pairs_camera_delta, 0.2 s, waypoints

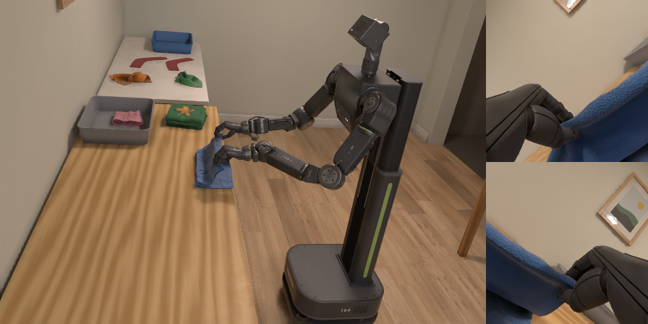R -113 -111 2083, -76 62 22, -64 -64 -42, 1, tips 12 34 103, 16 49 105, 3 48 104, -10 43 102, -23 45 91. L -110 -2 1875, -76 62 22, 64 64 42, 0, tips 13 -31 105, 18 -43 106, 1 -42 107, -11 -38 102, -24 -40 92. Base. Camera 964, 10 -89 -46

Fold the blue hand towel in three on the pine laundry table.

R: position x=+1 y=+5 z=+3 rotation rx=+0.2 ry=+0.3 rz=+0.0 grip=-1 thumb thumb_x=+5 thumb_y=+25 thumb_z=-14 index index_x=+1 index_y=-17 index_z=-7 middle middle_x=+1 middle_y=-6 middle_z=-3 ring ring_x=+0 ring_y=+0 ring_z=+0 | L: position x=+3 y=+5 z=+2 thumb thumb_x=+5 thumb_y=-34 thumb_z=-18 index index_x=-3 index_y=+20 index_z=-10 middle middle_x=+3 middle_y=+11 middle_z=-7 ring ring_x=+0 ring_y=+0 ring_z=+0 little little_x=+0 little_y=-1 little_z=+0 | base forward=+0 left=+0 turn_left=+0.0
